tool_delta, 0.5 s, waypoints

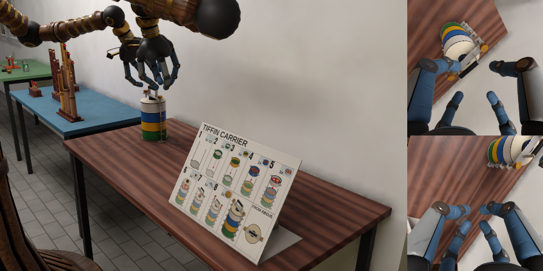R -146 277 1337, 16 96 25, 89 -25 39, 34, tips 0 -27 179, 27 0 179, 0 26 178, -26 1 178. L -229 298 1585, 40 86 31, -61 -1 79, 87, tips 0 53 179, 53 0 178, 0 -53 179, -53 0 179. Base. Camera 581, 0 34 94, 100 0 0

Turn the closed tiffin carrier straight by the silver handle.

R501499499500500500499t500499499i500500500m500500500r500500500 L552561430499494501499t500500499i499500501m501500500r500500500 B500500500
